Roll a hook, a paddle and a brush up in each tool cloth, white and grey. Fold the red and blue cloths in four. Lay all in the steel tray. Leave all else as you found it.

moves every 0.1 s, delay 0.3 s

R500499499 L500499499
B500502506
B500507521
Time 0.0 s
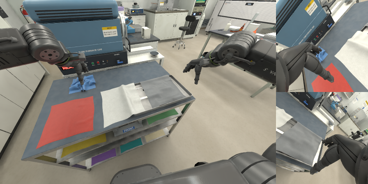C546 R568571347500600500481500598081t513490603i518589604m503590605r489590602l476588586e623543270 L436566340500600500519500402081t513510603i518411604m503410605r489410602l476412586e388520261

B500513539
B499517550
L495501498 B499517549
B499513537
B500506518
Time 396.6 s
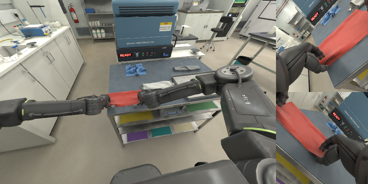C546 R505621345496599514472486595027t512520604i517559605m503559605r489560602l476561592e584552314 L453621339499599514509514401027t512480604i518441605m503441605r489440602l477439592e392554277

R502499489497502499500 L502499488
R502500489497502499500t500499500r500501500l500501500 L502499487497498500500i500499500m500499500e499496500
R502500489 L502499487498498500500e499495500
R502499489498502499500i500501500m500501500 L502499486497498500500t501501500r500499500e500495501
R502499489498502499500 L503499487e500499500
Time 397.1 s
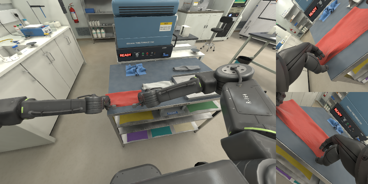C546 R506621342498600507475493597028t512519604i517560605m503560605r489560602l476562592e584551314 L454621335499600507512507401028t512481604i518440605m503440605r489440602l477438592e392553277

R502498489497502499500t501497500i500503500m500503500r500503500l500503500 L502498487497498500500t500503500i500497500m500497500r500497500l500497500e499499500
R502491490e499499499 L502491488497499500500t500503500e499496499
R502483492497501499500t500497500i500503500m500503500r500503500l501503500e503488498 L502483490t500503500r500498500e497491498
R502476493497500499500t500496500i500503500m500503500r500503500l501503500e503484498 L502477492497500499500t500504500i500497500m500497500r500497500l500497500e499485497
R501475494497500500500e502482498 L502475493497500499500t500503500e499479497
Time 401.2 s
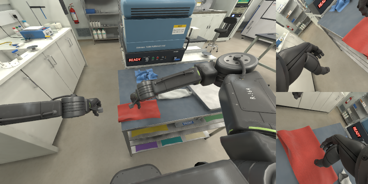C546 R498613332512599495443511582041t513512604i517566605m503566605r489567602l477568592e579543316 L444610320500600500512500401040t512487604i518434605m503434605r489434602l477433592e382546264

R480500492496476494500 L477494485
R480499492496476494500 L477495485500502500500
R479499492496476494500t500499500i500501500l500501500 L478495484
R480499492496476494500 L478494484500502500500
R480499492496476494500m500501500r500501500 L477494484500502501500
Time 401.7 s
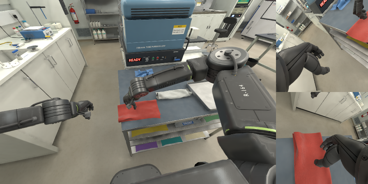C546 R491613330521598495424519562042t513512604i517567605m503567605r489568602l477569592e571540318 L436608315500600500509500400040t512487604i518434605m503434605r489434602l477433592e376546251

R480499491496476494500 L477494484
R480499491495476494500 L478494485500502501500
R480500491495476494500 L478494485500502500500
R480500492495476494500t500499500 L478494485500502500500
R480500492496476495500 L477494485500502500500
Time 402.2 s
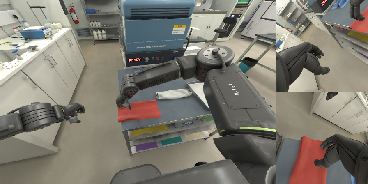C546 R483613327531595498410530531044t513511604i518568605m503568605r489568602l477570592e562539320 L427606309500600501507501400040t512487604i518434605m503434605r489434602l477433592e373549237

R480500491496476495500i500501500m500501500l500501500e471506501 L478494484500502500500
R480499491496476494500 L478494484499502500500
R481500492496477494500 L479494485500502500500
R486507494498483493500 L484495489
R492515496500490491500
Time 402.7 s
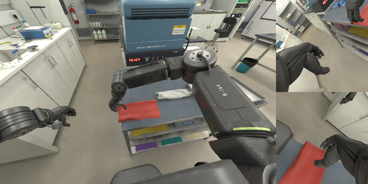C546 R475613324538592504408538500045t512511604i518568605m503568605r489568602l477571592e552542321 L418604304500600501504501400040t512487604i518434605m503434605r489434602l477433592e372552222

R497522498501496490500
R500525499502499490500
R500526499502500490500
R500525499503500490500
R504518499
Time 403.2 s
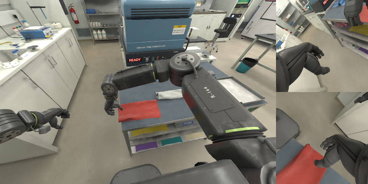C546 R471617323547588509414548483046t512511604i518568605m503569605r489568602l477571592e541545320 L413603301500600501502501400040t512487604i518434605m503434605r489434602l477433592e372554214

R510510501
R514503502e505496501
R517500502e510495502
R517499502
R516499502t500502500i500498500m500498500r500498500l500498500
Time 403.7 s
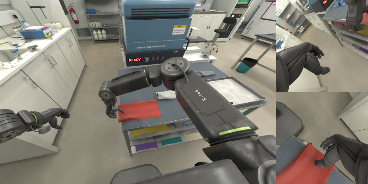C546 R472624323556582511419557484046t512511604i518568605m503569605r489568602l477571592e535549319 L413603301500600501502500400040t512487604i518434605m503434605r489434602l477433592e373554213

R511498502t500505500m500499500l500497500
R506496501t500502500i500498500m500498500r500498500l500499500
R501495499t500502500m500499500r500497500l500497500
R499494498t500507500i500496500m500498500r500495500l500494500
R498494498t501513498i500493499m500497499
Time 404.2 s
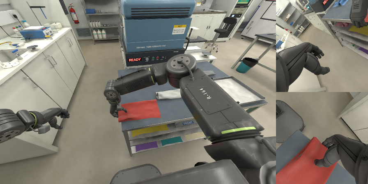C546 R477624324556582511419557484042t513513604i518567605m503568605r489567602l477569592e540546320 L413603301500600501502501400040t512487604i518434605m503434605r489434602l477433592e372554213

R498494499t501517497i500490499m500495500r500496500
Rm500494500r500496500l500496500
Rt500501500i500496500m500496500r500495500l500496500
Rt499488503i500502501m500500501r500502500l500502500
R501499499t499487503
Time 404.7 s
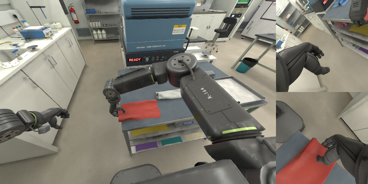C546 R477622324556582511419557484025t513525603i518561605m503564604r489562602l477563592e540546320 L413603301500600500502500400040t512487604i518434605m503434605r489434602l477433592e373554213

Ri500503500
hold
hold
hold
Ri500499500
R502499499
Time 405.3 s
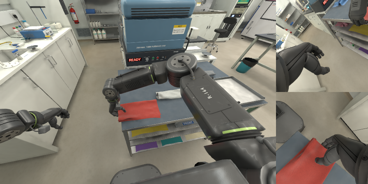C546 R476622324556582511419557484032t512517605i518562605m503562606r489562602l477564592e539545320 L413603301500600500502500400040t512487604i518434605m503434605r489434602l477433592e372554213

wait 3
R501498499t500502500m500499500r500498500l500499500
R500496499i500498500m500498500
R500495499t500505499m500498499r500494500l500494500
R500494499t501509498i500496499m500497499r500494500l500494500
R500494499t501509498i500495499m500497499l500495500
R500494499t500499500i500499500m500498500r500501500l500501500
R501495499t500498500r500498500l500498500
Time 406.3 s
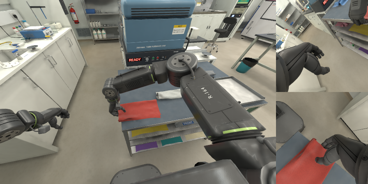C546 R476621324556582511419557484027t513521604i518560605m503560605r489558602l477560592e539545320 L413603301500600500502500400040t512487604i518434605m503434605r489434602l477433592e372554213

R503497500t499495502i500501501r500502500l500502500
R505498500t500501500r500497500l500497500
R506499500t500499501i500499500m500499500r500501500l500501500
R506499500t500503500i500498500r500497500l500496500
R506500500t500501500i500497500m500498500r500500499l500499500
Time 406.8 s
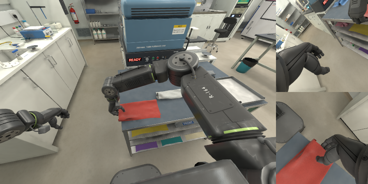C546 R476619324556582511419557484023t513522604i518558605m503558605r489556602l477558592e540544320 L413603301500600500502500400040t512487604i518434605m503434605r489434602l477433592e373554213

R504500500t500502500i500498500m500499500r500497500l500497499
R502501500t500507499i500496499m500498500r500497500l500497499
R500501499t500502500i500497500m500496500r500499500l500499500
R499502499t500502500i500498500m500499500r500497500l500498500
R498502499m500499500r500498500
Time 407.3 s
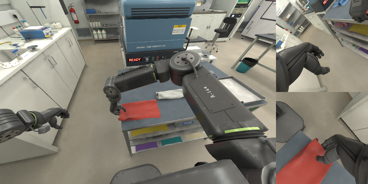C546 R478619324556582511419557484019t513524604i518555605m503556605r489554602l477555592e541544320 L413603301500600500502500400040t512487604i518434605m503434605r489434602l477433592e372554213

R498502499t500503500i500495500m500496500r500496500l500496500
R498501499
R498501499t500503500i500495500m500495500r500496500l500496500
R498501498t500503500i500495500m500495500r500495500l500495500
R498501498t500503500i500495500m500495500r500495500l500495500
